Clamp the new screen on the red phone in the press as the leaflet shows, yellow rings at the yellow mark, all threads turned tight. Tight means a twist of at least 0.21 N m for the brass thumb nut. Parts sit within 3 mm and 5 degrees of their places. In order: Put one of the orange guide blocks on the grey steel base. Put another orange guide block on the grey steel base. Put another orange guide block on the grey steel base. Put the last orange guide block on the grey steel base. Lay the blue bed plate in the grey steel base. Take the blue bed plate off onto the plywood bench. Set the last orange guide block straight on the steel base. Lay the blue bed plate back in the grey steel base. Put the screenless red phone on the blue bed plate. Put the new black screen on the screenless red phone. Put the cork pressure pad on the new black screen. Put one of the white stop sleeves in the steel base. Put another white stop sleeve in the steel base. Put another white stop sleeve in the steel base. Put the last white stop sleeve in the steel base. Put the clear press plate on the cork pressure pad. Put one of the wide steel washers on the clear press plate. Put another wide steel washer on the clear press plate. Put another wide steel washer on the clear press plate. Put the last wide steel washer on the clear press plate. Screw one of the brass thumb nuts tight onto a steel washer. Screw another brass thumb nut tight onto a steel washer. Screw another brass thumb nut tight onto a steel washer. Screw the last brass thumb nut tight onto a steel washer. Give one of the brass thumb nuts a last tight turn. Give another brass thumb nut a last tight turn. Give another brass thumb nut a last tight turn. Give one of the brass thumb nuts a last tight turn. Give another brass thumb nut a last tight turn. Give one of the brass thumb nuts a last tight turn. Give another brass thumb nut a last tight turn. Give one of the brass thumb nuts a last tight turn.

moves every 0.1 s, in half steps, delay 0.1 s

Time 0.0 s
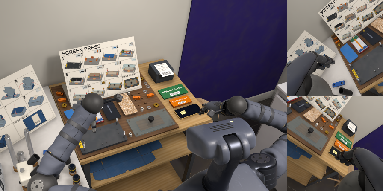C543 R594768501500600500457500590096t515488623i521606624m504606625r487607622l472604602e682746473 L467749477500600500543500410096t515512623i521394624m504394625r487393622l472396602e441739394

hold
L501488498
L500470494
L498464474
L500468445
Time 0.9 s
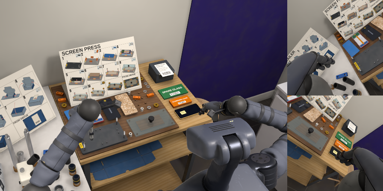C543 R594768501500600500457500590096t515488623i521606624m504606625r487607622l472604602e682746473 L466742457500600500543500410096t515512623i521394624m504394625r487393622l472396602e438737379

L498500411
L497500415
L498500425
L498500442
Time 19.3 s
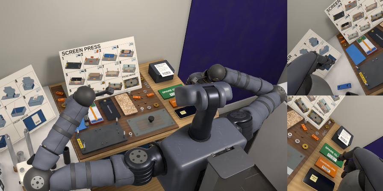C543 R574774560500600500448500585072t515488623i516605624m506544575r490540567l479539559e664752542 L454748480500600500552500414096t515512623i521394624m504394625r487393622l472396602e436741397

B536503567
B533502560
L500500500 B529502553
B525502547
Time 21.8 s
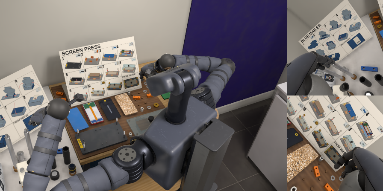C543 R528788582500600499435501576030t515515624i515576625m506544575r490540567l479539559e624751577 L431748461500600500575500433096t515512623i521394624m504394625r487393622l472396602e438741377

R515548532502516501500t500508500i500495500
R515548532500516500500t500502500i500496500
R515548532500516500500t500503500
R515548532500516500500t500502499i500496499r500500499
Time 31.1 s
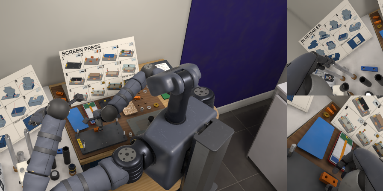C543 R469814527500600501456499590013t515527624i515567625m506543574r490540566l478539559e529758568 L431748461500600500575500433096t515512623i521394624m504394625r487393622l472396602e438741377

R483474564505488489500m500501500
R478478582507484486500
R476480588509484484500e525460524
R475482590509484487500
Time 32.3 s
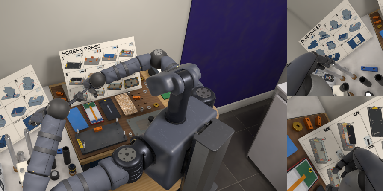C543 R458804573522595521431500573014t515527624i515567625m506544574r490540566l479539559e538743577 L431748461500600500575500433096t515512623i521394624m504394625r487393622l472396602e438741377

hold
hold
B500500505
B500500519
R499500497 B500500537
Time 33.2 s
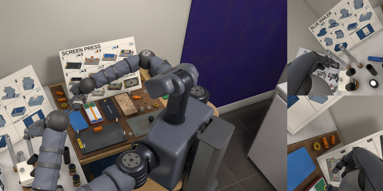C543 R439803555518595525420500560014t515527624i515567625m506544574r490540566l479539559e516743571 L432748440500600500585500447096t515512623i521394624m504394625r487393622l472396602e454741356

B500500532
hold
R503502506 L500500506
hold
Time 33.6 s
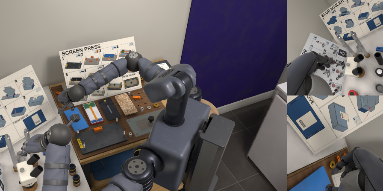C543 R431803545516595526416500554014t515527624i515567625m506544574r490540566l479539559e509743568 L433748430500600500589500453096t515512623i521394624m504394625r487393622l472396602e460741350

R501500501
hold
hold
hold
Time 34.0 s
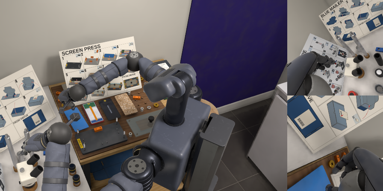C543 R432804546516595526416500554014t515527624i515567625m506544574r490540566l479539559e509743568 L433748431500600500588500453096t515512623i521394624m504394625r487393622l472396602e460741350

hold
R491500511501498499500t500494500i500505500
R477498523504494496500t500490500i500510500
R463496536510488493500
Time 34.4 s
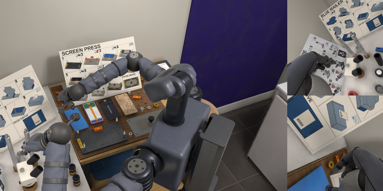C543 R430803549517595528415500552020t515522624i515572625m506544574r490540566l479539559e509743568 L433748431500600500588500453096t515512623i521394624m504394625r487393622l472396602e460741350

R451496547519480491500
R440496559525472489500
R435496569528470489500e475494472
R439496579527472492500
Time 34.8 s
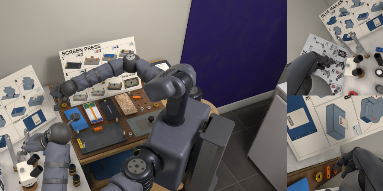C543 R417802561518587546407501536029t515517624i515577625m506544574r490540566l479539559e504742563 L433748431500600500588500453096t515512623i521394624m504394625r487393622l472396602e460741350

R447496585523476493500
R465500593513486496500
R481504595
R493524582
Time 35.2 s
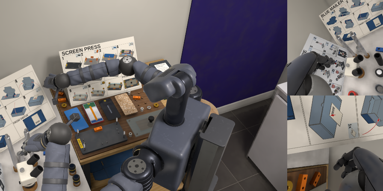C543 R409802581516581556403501526029t515517624i515577625m506544574r490540566l479539559e503745561 L433748431500600500588500453096t515512623i521394624m504394625r487393622l472396602e460741350

R500542559
R501546534
R501536516
R500520503
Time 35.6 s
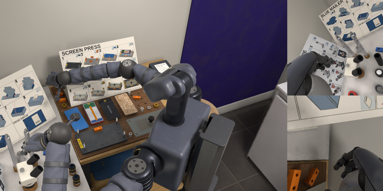C543 R409811590515581556403501526029t515517624i515577625m506544574r490540566l479539559e503750561 L433748431500600500588500453096t515512623i521394624m504394625r487393622l472396602e460741350

hold
hold
hold
R504526496500498500500t500497500i500502500e500504500
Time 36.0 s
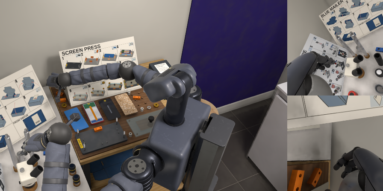C543 R409811589515581556403500526029t515517624i515577625m506544574r490540566l479539559e503751560 L433748431500600500588500453096t515512623i521394624m504394625r487393622l472396602e460741350

R506548492503496500500
R505548493t500498500
R503534497
R500520500
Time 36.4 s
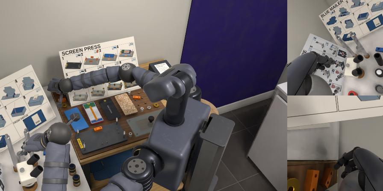C543 R410820588514580558403500524032t515514624i515579625m506544574r490540566l479539559e503755560 L433748431500600500588500453096t515512623i521394624m504394625r487393622l472396602e460741350

R500514500
hold
hold
Rt502500500
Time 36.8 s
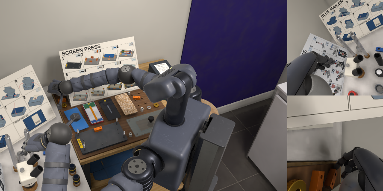C543 R410822588514580558403500524032t513514624i515579625m506544574r490540566l479539559e502756559 L433748431500600500588500453096t515512623i521394624m504394625r487393622l472396602e460741350

Rt503500500
Rt503505500i500496500
Rt502505500i500495500
Ri500495500
Rt502505500i500495500
Ri500495500
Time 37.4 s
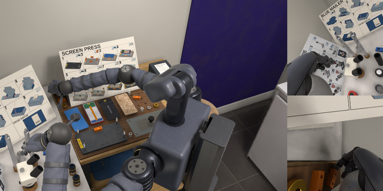C543 R410822588514580558403500524028t513516624i515574625m506544574r490540566l479539559e502756559 L433748431500600500588500453096t515512623i521394624m504394625r487393622l472396602e460741350

Ri500495500
Rt503499500i500495500
Ri500495500
Rt502503500i500498499
R501504501t503509500i501494499m500500499r500500498l500500499
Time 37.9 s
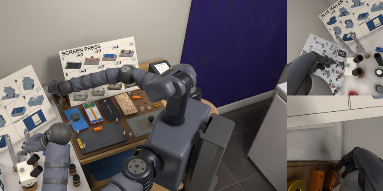C543 R410822588514580558403500524025t513516624i515569625m506544574r490540566l479539559e502756559 L433748431500600500588500453096t515512623i521394624m504394625r487393622l472396602e460741350

Rt503515498i501490497m500500497r500500497l500500497
Rt503517498i501488497l501500497
R500502503t503517497i501487497m500500497r500500497
R500488503m500500497r500500497l501501498
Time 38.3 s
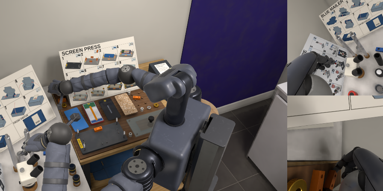C543 R410822588514580558403500524023t513518624i515568625m506544571r490540563l479539557e502756559 L433748431500600500588500453096t515512623i521394624m504394625r487393622l472396602e460741350

R500468500m500500497l500500498
R500442494t502510499i501490498m500500497r500500497l500500498
R501428483t501506500i501493499m500500497r500500497l500500498
R500428457m500500497e500452506
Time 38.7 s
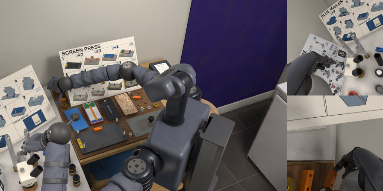C543 R410811587514580558403500524023t514519624i515569625m506544567r490540560l479539554e504750562 L433748431500600500588500453096t515512623i521394624m504394625r487393622l472396602e460741350

R501442429m500500497r500501499l500501499
R511468407499498499500t501508498l500501499
R524490404499490499500t501510498i501491498m500501499r499501499
R535500413500468500500t500511498i501490497m500501499l500501499
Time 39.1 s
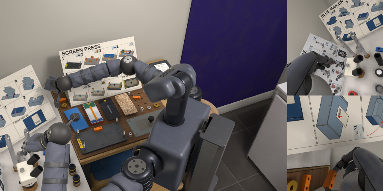C543 R412803569512581558402500520023t514519624i515569626m506544564r490541559l479540553e504743562 L433748431500600500588500453096t515512623i521394624m504394625r487393622l472396602e460741350

R542500424500446500500t500512498i501488497m500501499r500501498l500501499e547482552
R552500432499436499500t501513498i502487497l500501499e558480558
R555500435499434499500t501515497i502486496m500500499r500501499e559484554
R555502435499432499500r500501499e560490549
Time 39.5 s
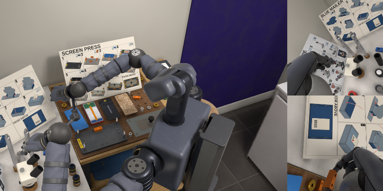C543 R421803553487580558403500477023t513519624i515569625m506545563r490541557l478542551e515740574 L433748431500600500588500453096t515512623i521394624m504394625r487393622l472396602e460741350

R553502436499432499500e561484544
R554502438499432499500r500501499
R553500439499432499500
R553502439499432499500
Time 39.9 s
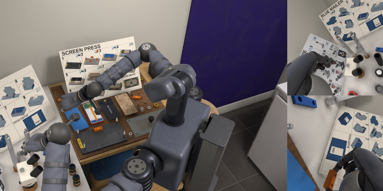C543 R432803539461581545425501433023t513519624i515569625m506545563r490542556l478542551e527736582 L433748431500600500588500453096t515512623i521394624m504394625r487393622l472396602e460741350

R552500438500432500500e528454510
R549500438499432499500e509424492
R547502439499434499500e484392464
R538500450497446500500e463370431
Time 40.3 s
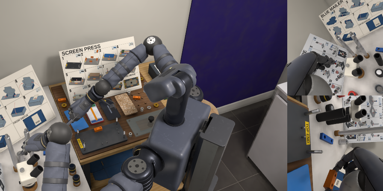C543 R442804524445581521467501406023t513519624i515569625m506545563r490543556l478542551e528722580 L433748431500600500588500453096t515512623i521394624m504394625r487393622l472396602e460741350

R527498465499458501500e456388424
R527500470500462500500e470434446
R530504465499456499500t501512498i502488497l500500499e480478472
R539514454499444499500t500508499i501492499e478500482
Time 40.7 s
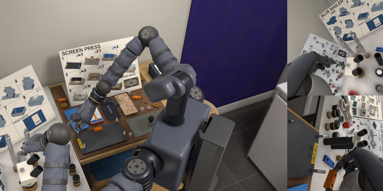C543 R448803515440580502498500400023t513519624i515569625m506545563r490543556l478542551e522707569 L433748430500600500588500453096t515512623i521394624m504394625r487393622l472396602e460741350

R539528454500440497500t500509499i501491498e470516484
R530536462501446499500t501511499i501489498e468528488
R518538476500456500500t501513498i501487497e471536494
R509532489500468500500t502514498i502486497e479538500
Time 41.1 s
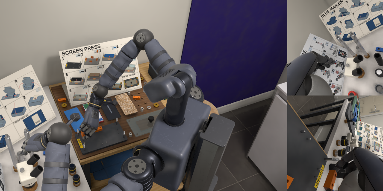C543 R455810507445581479536500407023t513519624i515569625m506545563r490543556l478542550e516712567 L433748431500600500588500453096t515512623i521394624m504394625r487393622l472396602e460741350

R501522499500480500500t502513498i502488497e487530504
R500510500t501508499i501492498
Rt501507499i500494499l501500501
Rm500500501r500500501
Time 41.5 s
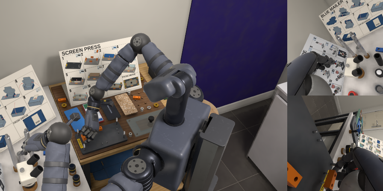C543 R456814506447581474544500410023t513519624i515569625m506545563r490543556l478542551e515716567 L433748431500600500588500453096t515512623i521394624m504394625r487393622l472396602e460741350

Rt501507499l501500502
R500500500m500500502r500500502
R500502497497500500500
R500504497e504516510
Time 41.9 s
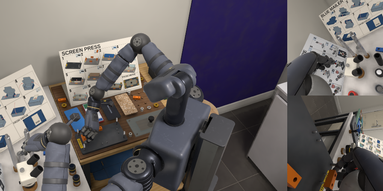C543 R456814506447581474544500410023t513519624i515570626m506545565r490543558l479542552e515717568 L433748431500600500588500453096t515512623i521394624m504394625r487393622l472396602e460741350

R500508497e504516510
R500510500e501516507
R500512500
R500512500
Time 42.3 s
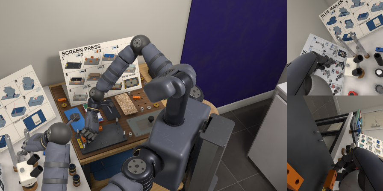C543 R456816506447581473544499410023t513519624i515570626m506545565r490543558l479542553e515720569 L433748431500600500588500453096t515512623i521394624m504394625r487393622l472396602e460741350

R500512500
R500510500e501516507
R500506500e500514506
hold
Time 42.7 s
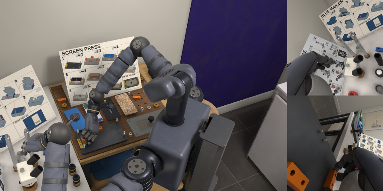C543 R456818505447581473544499410023t513519624i515570626m506545565r490543558l479542553e515723570 L433748431500600500588500453096t515512623i521394624m504394625r487393622l472396602e460741350

hold
hold
R500482500
R501462501e518482508
R501442501e529474514
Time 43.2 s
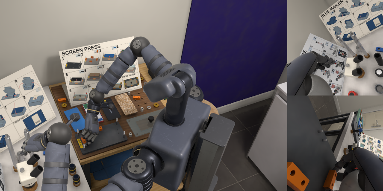C543 R455815505447581473544499410023t513519624i515570626m506545565r490543558l479542553e516721571 L433748431500600500588500453096t515512623i521394624m504394625r487393622l472396602e460741350

R500426500e532470515
R500418500499500499500e532462509
R500416500e532462506
R501418499e532464506
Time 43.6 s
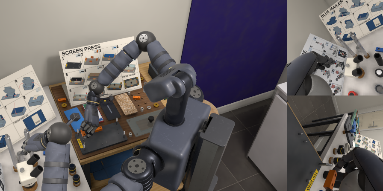C543 R456800506447581473544499410023t513519624i515570626m506545565r490543558l479542553e523713573 L433748431500600500588500453096t515512623i521394624m504394625r487393622l472396602e460741350

R500422500
R500436500
R500454500t499506499i501492498l500499500
R500476500
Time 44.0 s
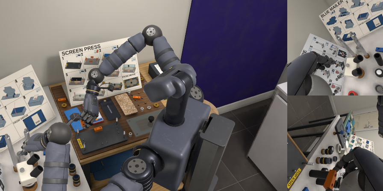C543 R456784506448581473544499410023t513519624i515570626m506545565r490543558l479542553e528706573 L433748431500600500588500453096t515512623i521394624m504394625r487393622l472396602e460741350

hold
R500500500
Rt502507499i501494499
R500502500
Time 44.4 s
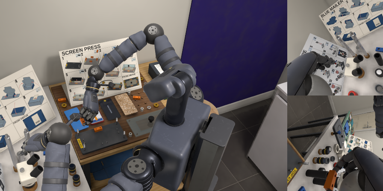C543 R456782506448581473544499410024t511518624i515569625m506545565r490543558l478541553e529706573 L433748431500600500588500453096t515512623i521394624m504394625r487393622l472396602e460741350

R500514500
R500528500
R500546500
R500562500
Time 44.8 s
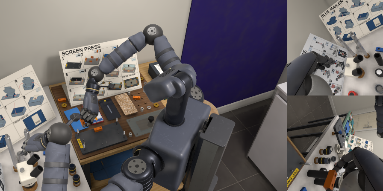C543 R456787506448581473544499410024t513518624i516569625m506545565r490543558l478541553e527709573 L433748431500600500588500453096t515512623i521394624m504394625r487393622l472396602e460741350

R500576500
R500582500501500501500
R500578500
R500566500
